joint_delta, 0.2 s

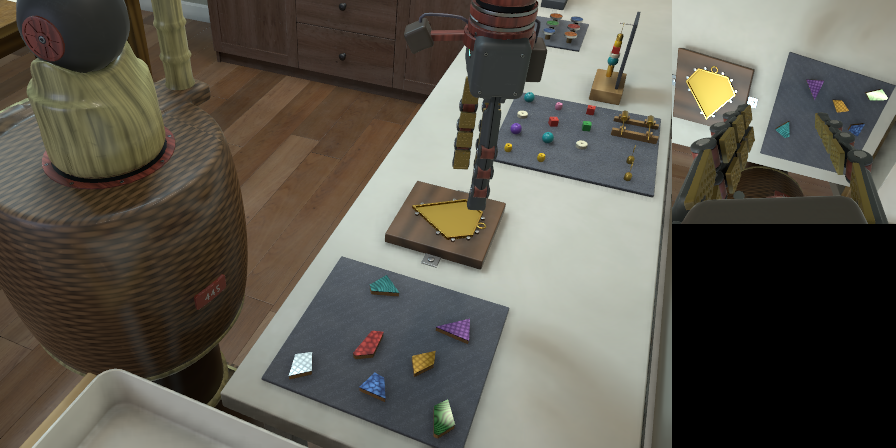R joints -19 7 22 103 0 48 -12, 512 169 211, 0 0 -100, 52 -86 -1, 68. Torso joints 246. Camera 742 -411 640, -46 61 -64, 80 60 0

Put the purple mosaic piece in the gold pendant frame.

R534542532493496428364474
